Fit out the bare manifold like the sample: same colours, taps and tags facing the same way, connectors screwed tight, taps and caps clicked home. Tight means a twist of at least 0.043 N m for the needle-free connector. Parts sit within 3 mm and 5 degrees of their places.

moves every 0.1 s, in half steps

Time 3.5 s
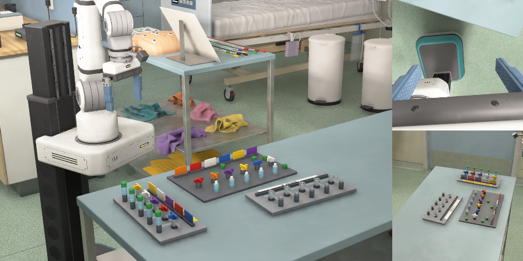C520 R447631677500600501443501418110e412547759

hold
B503500497
B511500490
B521500479
B531499467
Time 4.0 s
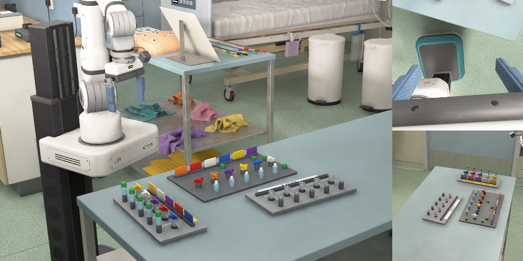C520 R450631672500600501441501419110e415547756

R501502498 B539499456
R498500499 B545498448
B548498442
B547497439
B544496441
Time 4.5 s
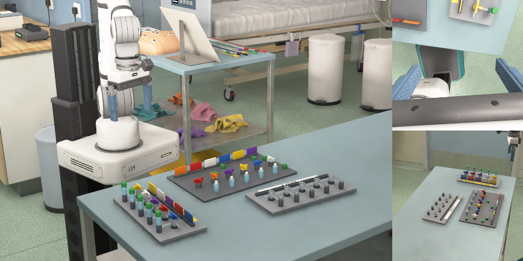C520 R455631651500600501431501428110e431547739

B538496448
B531495459
B521494472
B510494489
R501498503
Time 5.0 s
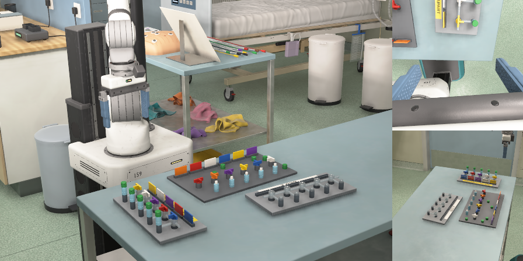C520 R453632640500600501423501436110e440547728

hold
hold
hold
hold
R513500505500500500460 B500500500
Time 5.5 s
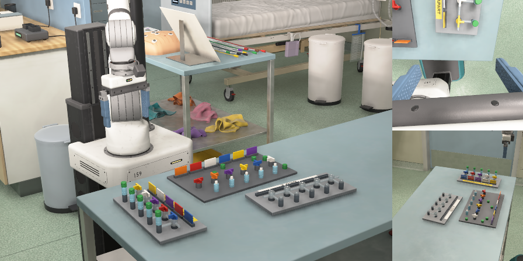C520 R453631640500600501423501436110e440547728

R533500508497500501460
R565500516497500501460
R589500525500500500460
R605500529501498498460
R613502530501498498460
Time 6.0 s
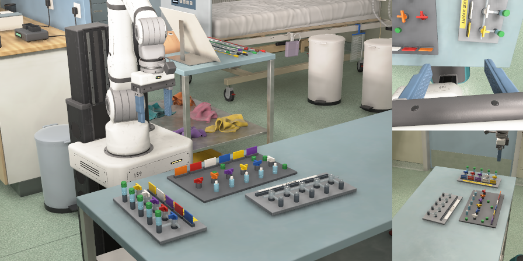C520 R474632646500600500424500435073e441547729

R616502533501500498460
R616504533501500498460
R610508531501500498463
R599510527
R572512519
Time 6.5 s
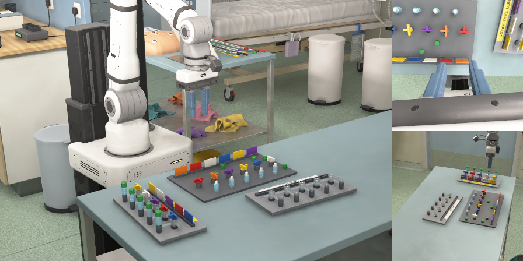C520 R503633654499600500424500435028e446548725

R543512510
R519508505
hold
hold
hold
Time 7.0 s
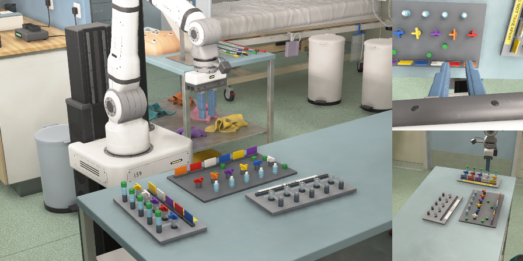C520 R506635656500600500424500435022e448548723

R510506502500490500500
R523512507500478500500
R545522511500462500500
R565530516500444500500
R586540522500426500500
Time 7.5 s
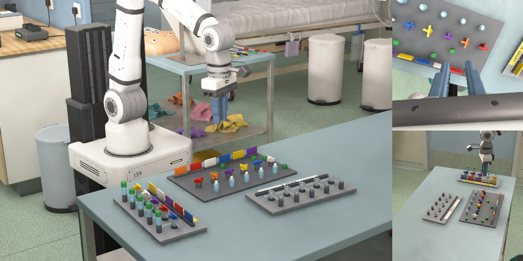C520 R518640658500600500450500413022e453549720

R601546528500412500500
R606550530500406500500
R607554528500406500500
R603562526500410500500
R596570524501418498500
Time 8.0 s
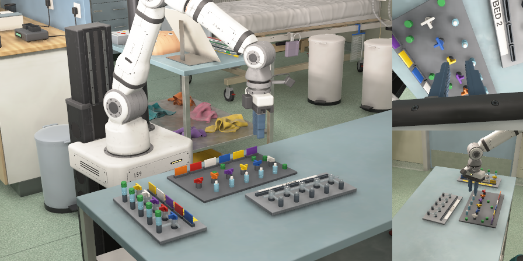C520 R543654666499600500524500403022e472555712

R574580519501436498500
R551584513499456497500
R527570508499476497500
R509546504500490500500
R500522500
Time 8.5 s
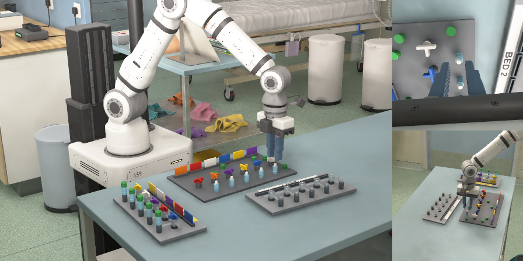C520 R555673669499600500558501418022e487563707

hold
hold
hold
hold
R501510498
R503520499
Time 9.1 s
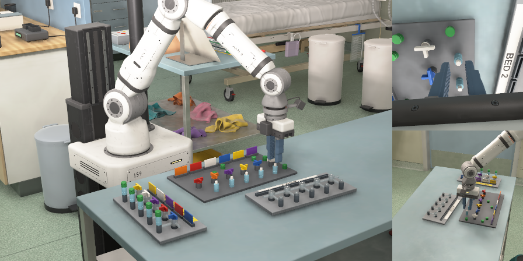C520 R555675669500600500558500418022e487563707

R503530499
R500532500
R497528501
R500520500
R500514500
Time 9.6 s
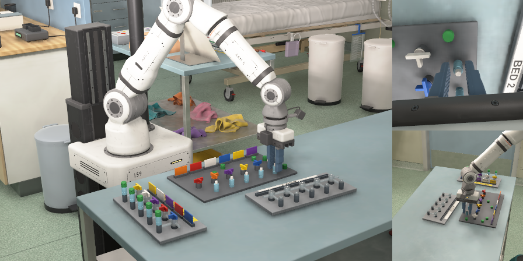C520 R555682669499600500558500418022e490566705

R500508500
hold
hold
R500498500501500498478
hold
hold
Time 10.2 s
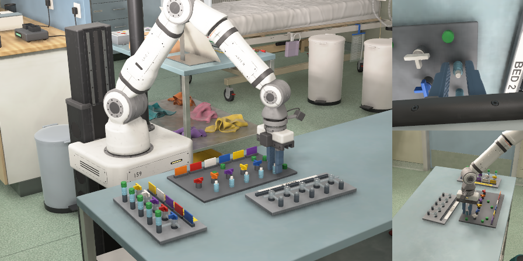C520 R555682669500600500558500418019e491566705

hold
hold
R500500500
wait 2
R500494500
R500488500
R500478500
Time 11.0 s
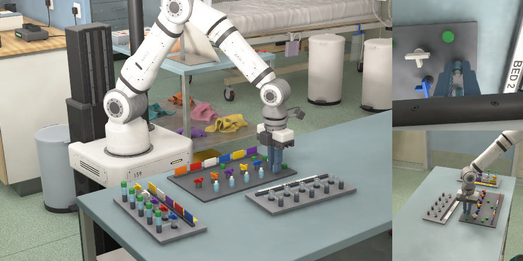C520 R555681669500600500558500418013e490565705

R503468499
R509452493500492500500
R522442483500478500500
R546452464499456502500
R570472445499436502500
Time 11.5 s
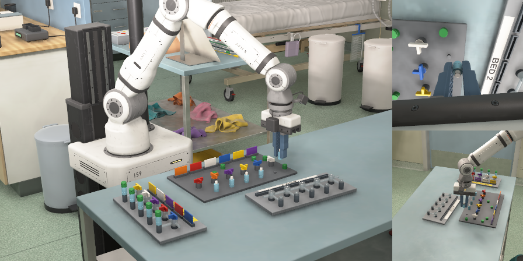C520 R560669665500600500571500429013e489565705

R588490431500420500500
R595496425498412499500
R597500424498408499500
R597502425498410499500
R585508434498420499500
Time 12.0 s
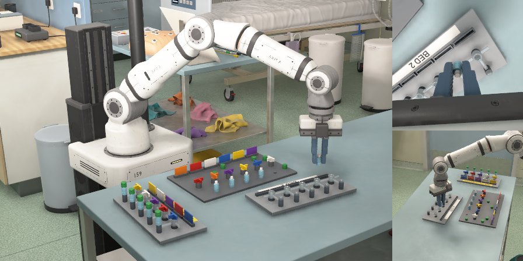C520 R585668646499600500600501501013e508586692

R570512445499434497500
R548516465501456498500
R525518480500476500500
R510512491498490499500
hold
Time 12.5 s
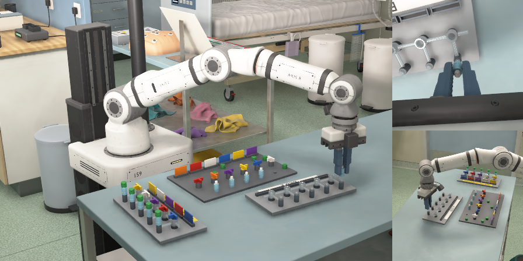C520 R596672638500600500593500537013e517604686

hold
hold
R500506500500506500500
R498512499500510500500
R498516499
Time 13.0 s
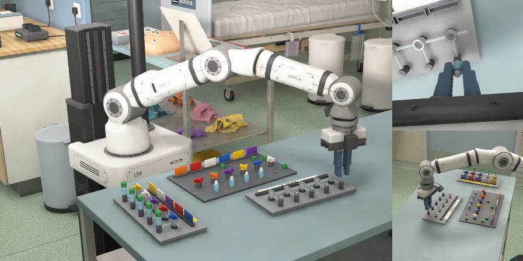C520 R596673638500600500594500534013e517605686

R500514500
R500510500
R500508500500504500500
R499504502500524500500
R499504502500548500500
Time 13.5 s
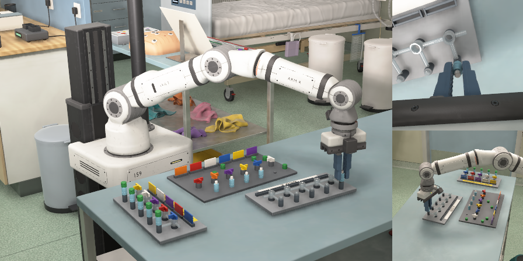C520 R596675637500600500597500526013e517605686

R499504502500574500500
R499504502501594498500
R500504500503604499500
R500504500503606499500
R500504500500606500500
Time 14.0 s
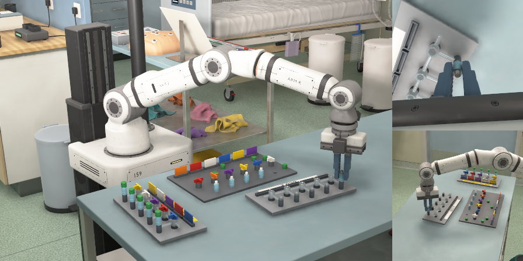C520 R596675637500600500584500446013e517605686

R500504500500604500500
R500504500501604498500
R500504500501606498500
R500504500501606498500
R500502500500606500500
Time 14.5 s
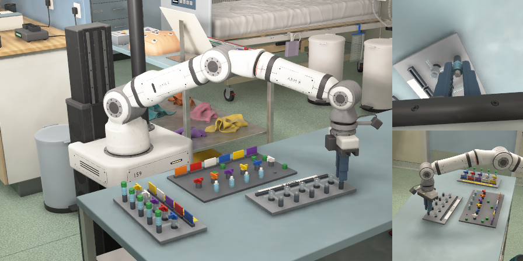C520 R596675638500600500504500400013e517605686

R500502500500604500500
R500502500501604498500
R500502500501606498500
R500502500501606498500
R500502500501604498500
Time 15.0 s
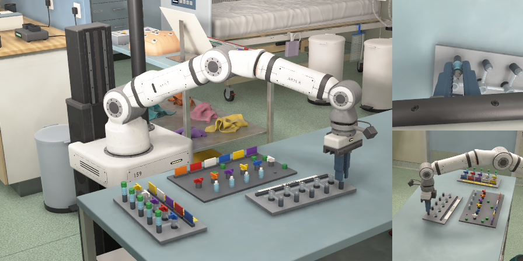C520 R596675638500600500420500440013e517605686

R500502500501604498500
R500502500500604500500
R500502500500604500500
R500502500501604498500
R500502500501604498500
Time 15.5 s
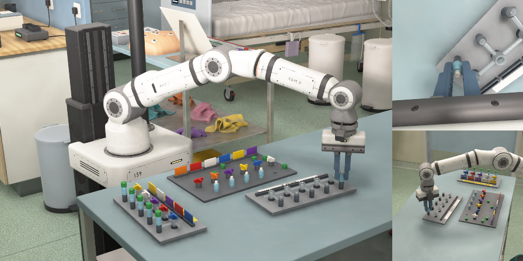C520 R596675638500600500405500532013e517605686

R498502499501604498500
R498500499501604498500
R498500499500604500500
R498500499500600500500
R498500499500584500500
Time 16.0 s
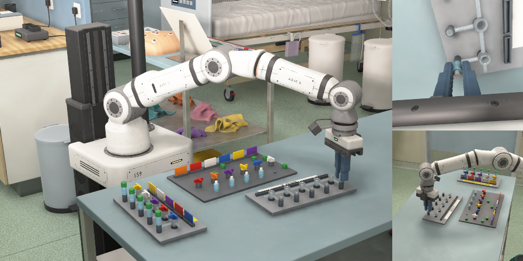C520 R596675638500600500471500596013e517605686

R498500499500564500500
R498500499500536500500
hold
hold
R500500500500500500510
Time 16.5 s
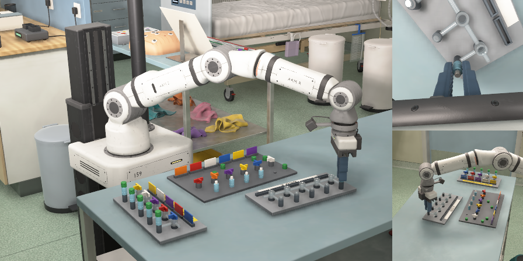C520 R596676638500600500501500600013e517605686

R500500500500500500509
hold
R500500500498496499500
R500498500498476499500
R500498500499450502500
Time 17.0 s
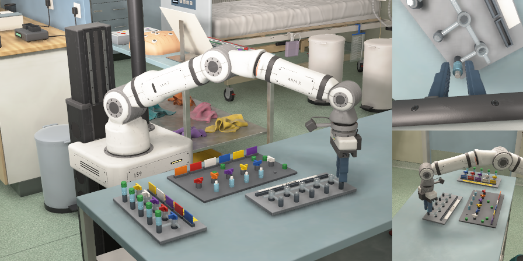C520 R596676637501600500494500600022e517605686

R500500500499422502500
R500500500500402500500
R499498502500394500500
R500498500500392500500
R500500500499392502500
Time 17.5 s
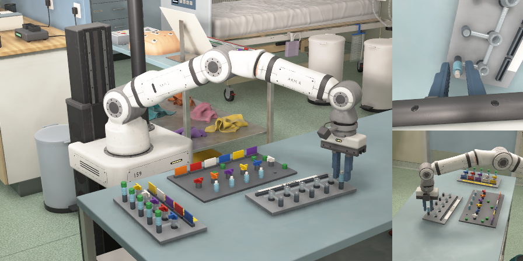C520 R597676638500600500420500560022e517605686

R500500500499392502500
R499500502500392500500
R499500502500392500500
R498498499500392500500
R500500500499392502500
